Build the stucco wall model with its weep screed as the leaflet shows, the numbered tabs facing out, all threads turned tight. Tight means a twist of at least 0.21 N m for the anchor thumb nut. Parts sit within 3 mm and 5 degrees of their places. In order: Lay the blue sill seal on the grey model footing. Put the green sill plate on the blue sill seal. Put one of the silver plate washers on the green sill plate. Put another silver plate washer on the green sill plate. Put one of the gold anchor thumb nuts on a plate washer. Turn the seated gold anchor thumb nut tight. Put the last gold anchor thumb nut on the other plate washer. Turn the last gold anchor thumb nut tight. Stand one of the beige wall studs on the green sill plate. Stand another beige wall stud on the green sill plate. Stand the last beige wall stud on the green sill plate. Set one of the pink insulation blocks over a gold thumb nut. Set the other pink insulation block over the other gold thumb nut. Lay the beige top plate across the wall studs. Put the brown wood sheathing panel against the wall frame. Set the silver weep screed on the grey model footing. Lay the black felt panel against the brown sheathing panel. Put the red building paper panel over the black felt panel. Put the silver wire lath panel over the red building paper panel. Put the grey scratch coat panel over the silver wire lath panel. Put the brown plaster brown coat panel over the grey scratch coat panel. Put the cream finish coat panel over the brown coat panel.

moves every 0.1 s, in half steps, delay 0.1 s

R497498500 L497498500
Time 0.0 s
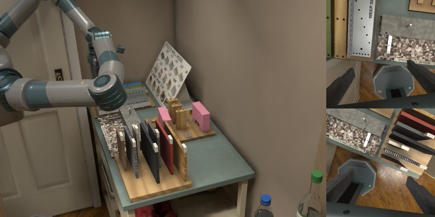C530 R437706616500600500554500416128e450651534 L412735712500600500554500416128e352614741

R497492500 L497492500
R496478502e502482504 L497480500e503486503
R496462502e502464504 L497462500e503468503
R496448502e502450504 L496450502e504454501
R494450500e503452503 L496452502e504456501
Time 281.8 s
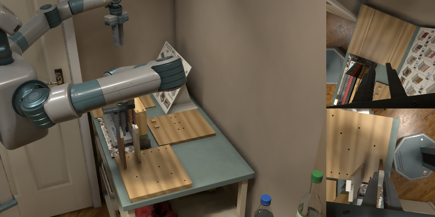C530 R449736597500600500405500469012e500638536 L436698755500600500568500573026e357645724

R471444559e481458565
R456444592e474454601
R447444615e466458623
R440446630e457462634
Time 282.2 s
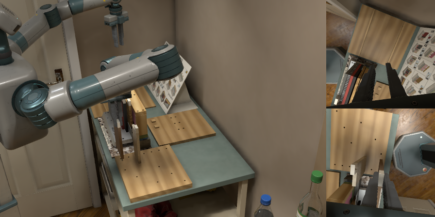C530 R445727606500600500405500469012e497632544 L436698755500600500568500573026e357645724

R439450637e450468636
R438462641e447482636
R439474643e443494635
R441488644e441508634
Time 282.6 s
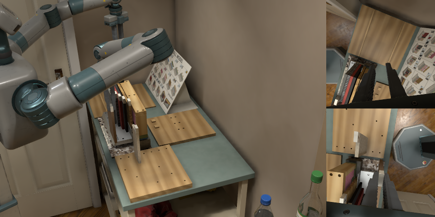C530 R436721627501600499405500469012e490626565 L436698755500600500568500573026e357645724

R444498646e438518628
R452504649e436528624
R458506651e433534619
R468506652e431538612
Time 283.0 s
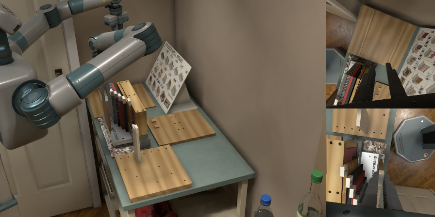C530 R428720650500600499405500469012e480627585 L436698755500600500568500573026e357645724

R475506652e428544607
R483510653e423548603
R488512650e420552597
R494512631e425550586
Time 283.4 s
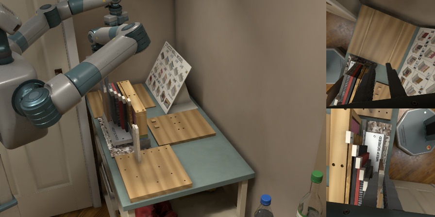C530 R424722674500600499405500469012e469632602 L436698755500600500568500573026e357645724

R497512605503500500500e436546569
R500518565e458540546
R501524533e478532526
Re492522512
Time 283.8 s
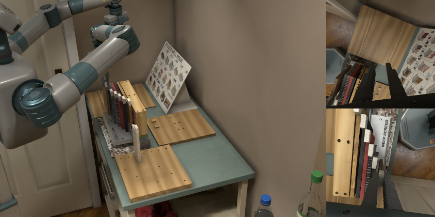C530 R423724691500600499405500469012e458639614 L436699755500600500568500573026e357645724

R503512500
hold
hold
hold
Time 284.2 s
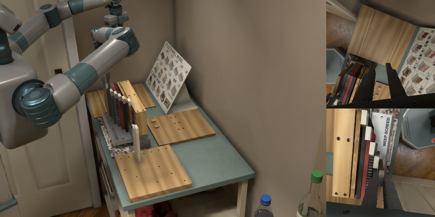C530 R423727691500600500405500469012e458641615 L436698755500600500568500573026e357645724

hold
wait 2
R500496494
R501496493
hold
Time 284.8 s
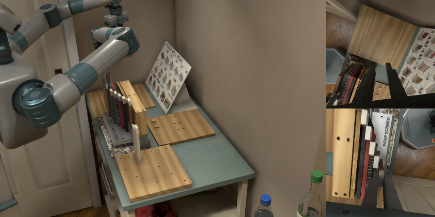C530 R423727691500600500405500469012e458641615 L436698755500600500568500573026e357645724

hold
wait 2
R501500498
R503506500
R503516500
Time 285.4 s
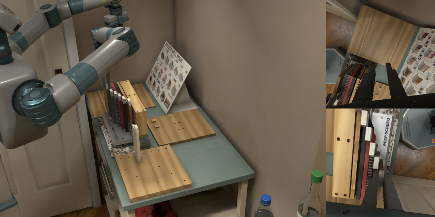C530 R424727691500600500405500469012e458641615 L436698755500600500568500573026e357645724

R501522498
R501532498
R500536497502500501500
R501528496
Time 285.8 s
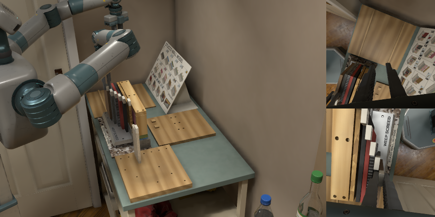C530 R424731692500600500405500469012e458643615 L436698755500600500568500573026e357645724

hold
hold
R498500496
hold
hold
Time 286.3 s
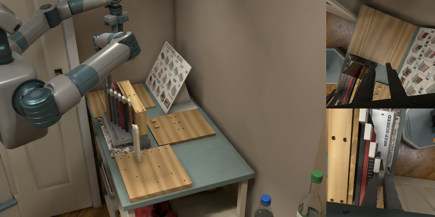C530 R424734692500600500405500469012e459645616 L436698755500600500568500573026e357645724

hold
R500498497500500500511
hold
hold
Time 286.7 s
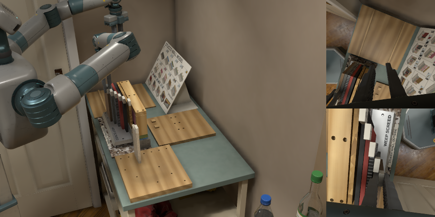C530 R424734692500600500405500469020e458645616 L436698755500600500568500573026e357645724

hold
R498496496
R498484496
R500466497
R500448497
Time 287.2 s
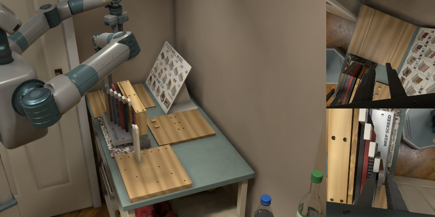C530 R424733692500600500405500469023e458645616 L436698755500600500568500573026e357645724

R501438493
R509444477
R518458455500500500504
R535468422
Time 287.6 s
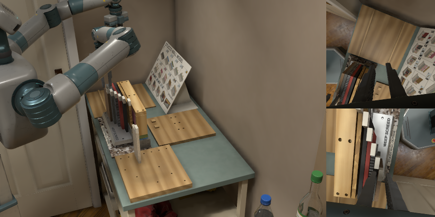C530 R425725690500600500405500469024e459641614 L436698755500600500568500573026e357645724

R550474395
R559476375e586464402
R563480364e586466392
R564488360e584472385
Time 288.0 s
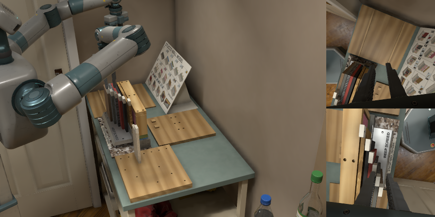C530 R432721676500600501405500469027e469635604 L436698755500600500568500573026e357645724

R565496359e580482384
R567504360e577492382
R567510360e572498378
R567514360e567504375
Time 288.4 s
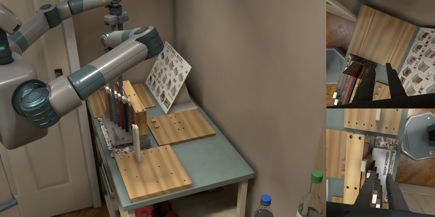C530 R442721655500600501405500469027e482631585 L436698755500600500568500573026e357645724

R564516360e562506369
R564518360e555512368
R565522361e550516364
R566522364e543520363
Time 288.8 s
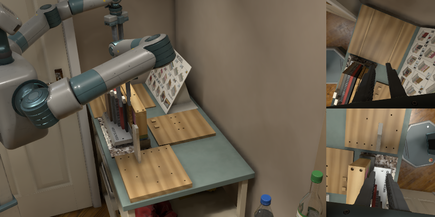C530 R452724634500600501405500469027e492631565 L436698755500600500568500573026e357645724

R565524368e537524361
R553520388e527522379
R541518412e517520409
R525522445
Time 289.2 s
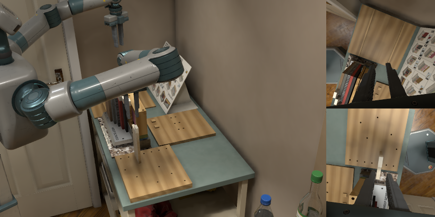C530 R462727615500600501405500469027e498634544 L436698755500600500568500573026e357645724

R512524471
R503522487
hold
hold
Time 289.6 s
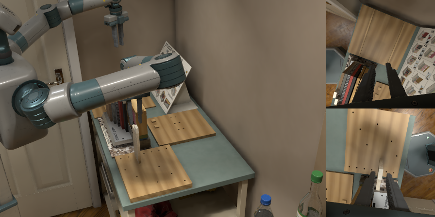C530 R464731610500600500405500469027e499636537 L436698755500600500568500573026e357645724

hold
hold
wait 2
R497500500
R497500503
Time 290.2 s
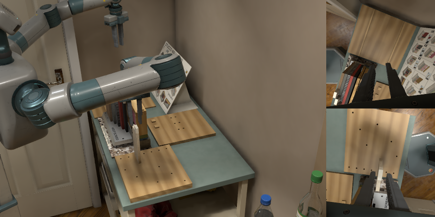C530 R464731610500600500405500470027e499637537 L436698755500600500568500573026e357645724

hold
hold
hold
hold
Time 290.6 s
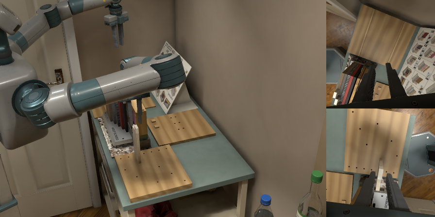C530 R464731610500600500405500469027e499637538 L436698755500600500568500573026e357645724

R498506496500498500500
R498518496
R498534496
R500544497
R500544497
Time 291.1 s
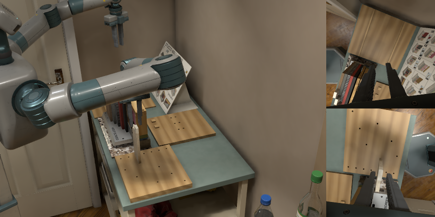C530 R464733610500600500405500469027e499638538 L436698755500600500568500573026e357645724

R500538497
R498524499
hold
R498504499
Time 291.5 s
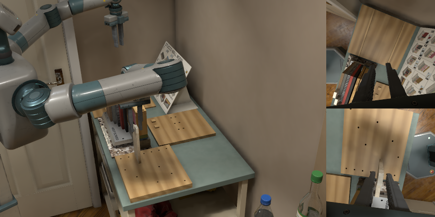C530 R464740610500600500405500469027e500642539 L436698755500600500568500573026e357645724

hold
hold
R498498499500500500474
hold
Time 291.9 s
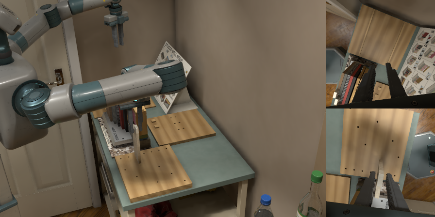C530 R464741610500600500405500469026e500643539 L436698755500600500568500573026e357645724

hold
hold
R498490499
R500476497e497482497
R498458499
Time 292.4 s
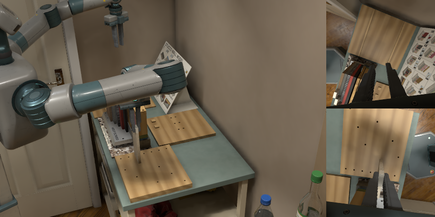C530 R464740610500600500405500469011e500643540 L436698755500600500568500573026e357645724

R497446497
R485444505
R468448520
R442452540
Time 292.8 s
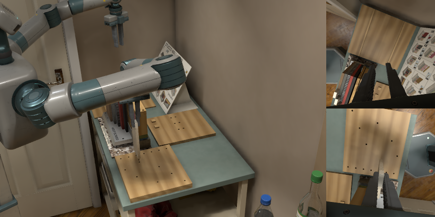C530 R463733611500600500405500469011e499638538 L436698755500600500568500573026e357645724

R418450562e475462594
R401450579e467460616
R395452592e458460630
R398458602e451470634
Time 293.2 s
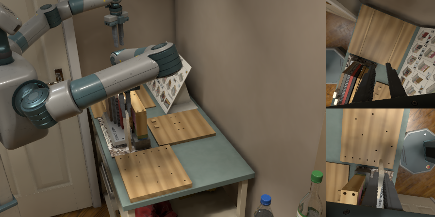C530 R452726620500600499405500469011e496632550 L436698755500600500568500573026e357645724

R403466611e444478636
R410476618
R416484623
R422490628
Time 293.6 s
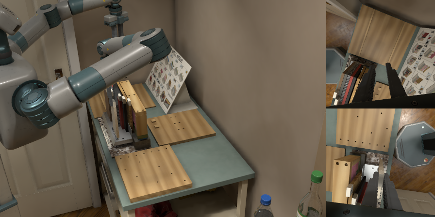C530 R437721637500600499405500469011e488628571 L436698755500600500568500573026e357645724

R424492630
R430496632
R436498634e421524614
R444504636e418528609
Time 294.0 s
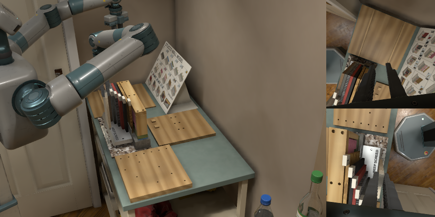C530 R426720658500600499405499469011e477629591 L436698755500600500568500573026e357645724

R455506640
R466510642
R476512642
R484514630
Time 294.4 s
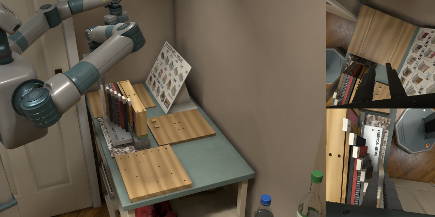C530 R419721680500600499405499469011e464634608 L436698755500600500568500573026e357645724

R490512607
R496516576
R499520541
R503522515
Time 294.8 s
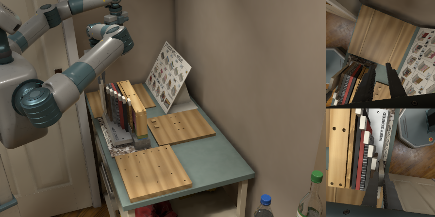C530 R417724697500600499405499469011e452641619 L436699755500600500568500573026e357645724

hold
hold
hold
hold
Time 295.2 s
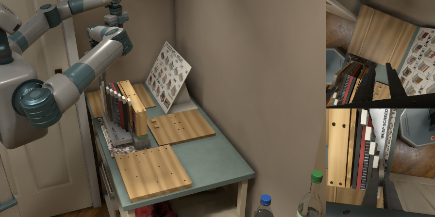C530 R418727698500600500405500469011e451643621 L436698755500600500568500573026e357645724

hold
hold
hold
R501496493
hold
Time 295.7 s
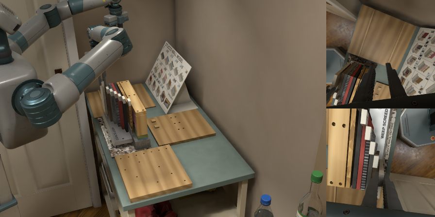C530 R418727698500600500405500469011e451643621 L436698755500600500568500573026e357645724

hold
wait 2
R503502500
R506510500
R506518500
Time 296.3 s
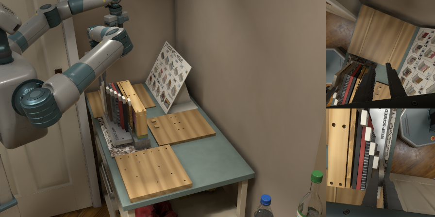C530 R418727698500600500405500469011e451643620 L436698755500600500568500573026e357645724

R504524498
R503530497
R500534497
R498528496502502501500
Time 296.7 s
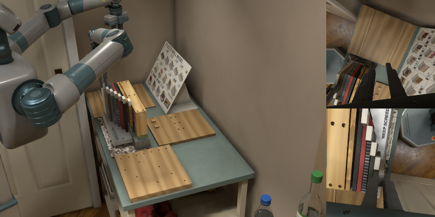C530 R419730698500600500405500469011e451646621 L436698755500600500568500573026e357645724

hold
hold
hold
hold
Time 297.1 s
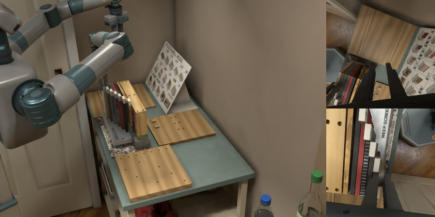C530 R419734698499600500405500469011e451648621 L436698755500600500568500573026e357645724

R500500497500500500511
hold
hold
hold
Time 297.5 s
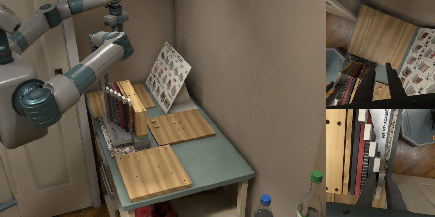C530 R419734698500600500405500469022e451648621 L436698755500600500568500573026e357645724

R500488494
R500472494
R501444493
R502412488
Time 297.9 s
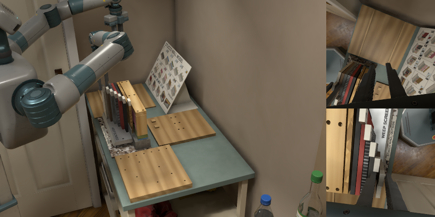C530 R419733698500600500405500469022e451647621 L436698755500600500568500573026e357645724

R508390472500500500540
R517380449501500498540
R519394437500500500530
R519416437
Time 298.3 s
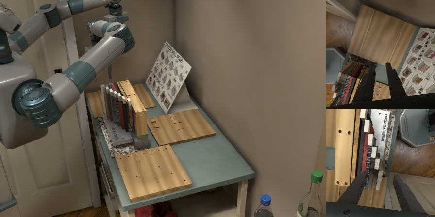C530 R420717694500600500405500469070e454638617 L436698755500600500568500573026e357645724

R513444454
R506468471
hold
hold
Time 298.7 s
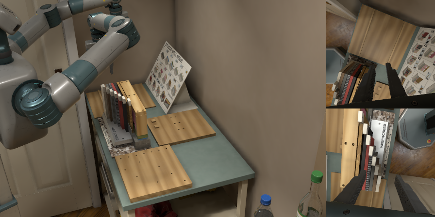C530 R422708687500600500405500469070e459631611 L436698755500600500568500573026e357645724

hold
hold
hold
hold
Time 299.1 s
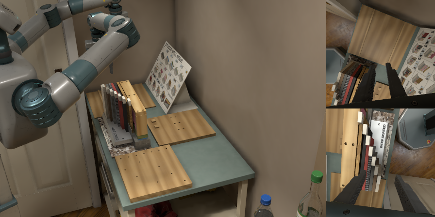C530 R422708687500600500405500469070e459630611 L436698755500600500568500573026e357645724

R500498497
hold
hold
hold
hold
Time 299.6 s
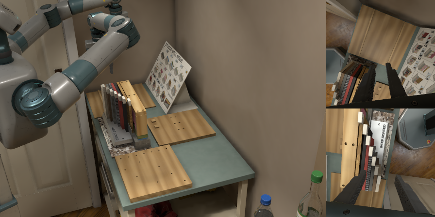C530 R422708687500600500405500469070e459630611 L436698755500600500568500573026e357645724

hold
hold
hold
hold
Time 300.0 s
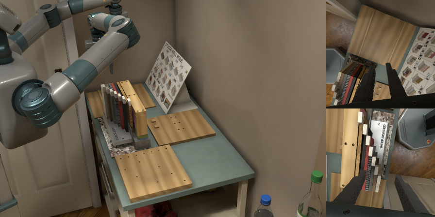C530 R422708687500600500405500469070e459630611 L436698755500600500568500573026e357645724

hold
hold
hold
hold
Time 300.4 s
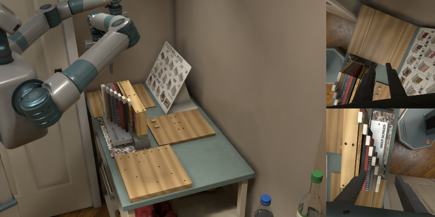C530 R422708687500600500405500469070e459630611 L436698755500600500568500573026e357645724

done
